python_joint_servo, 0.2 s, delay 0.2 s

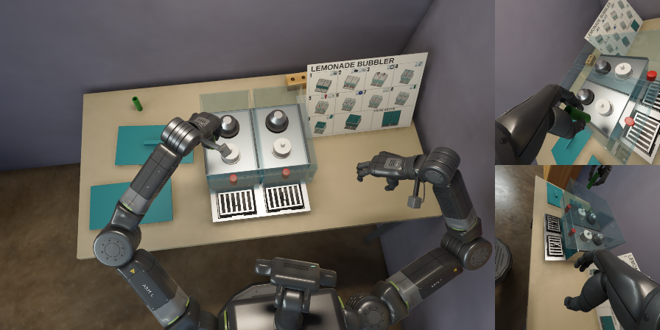R joints 117 68 -53 101 114 -102 -10, 436 -313 303, -4 -6 -100, 58 82 -7, 62, tips 15 8 125, 24 85 126, 7 85 125, -10 40 66, -22 39 59. L joints 139 33 -87 75 103 -84 17, 598 140 351, -4 2 -100, -87 49 5, 14, tips 15 -33 124, 23 -62 125, 6 -62 125, -10 -43 56, -22 -42 51. Torso joints 113. Base. Camera 128 99 1343, 36 -5 -93, -12 -99 1
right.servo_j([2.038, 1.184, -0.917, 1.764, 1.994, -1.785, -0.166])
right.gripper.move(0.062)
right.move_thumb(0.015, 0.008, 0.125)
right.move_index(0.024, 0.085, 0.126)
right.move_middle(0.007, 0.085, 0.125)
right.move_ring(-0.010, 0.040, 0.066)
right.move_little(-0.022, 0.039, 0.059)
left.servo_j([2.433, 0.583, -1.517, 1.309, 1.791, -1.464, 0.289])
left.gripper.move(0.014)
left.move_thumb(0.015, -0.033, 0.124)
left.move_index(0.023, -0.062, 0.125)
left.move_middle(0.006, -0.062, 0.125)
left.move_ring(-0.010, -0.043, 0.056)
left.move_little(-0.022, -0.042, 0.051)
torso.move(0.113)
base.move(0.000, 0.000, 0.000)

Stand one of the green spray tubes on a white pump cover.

right.servo_j([2.040, 1.184, -0.916, 1.764, 1.995, -1.787, -0.165])
right.move_middle(0.007, 0.085, 0.126)
right.move_little(-0.021, 0.039, 0.059)
left.servo_j([2.363, 0.502, -1.589, 1.365, 1.698, -1.328, 0.471])
left.gripper.move(0.000)
left.move_thumb(0.017, -0.054, 0.116)
left.move_index(0.022, -0.052, 0.121)
left.move_middle(0.006, -0.053, 0.120)
left.move_ring(-0.010, -0.042, 0.056)
left.move_little(-0.021, -0.042, 0.051)
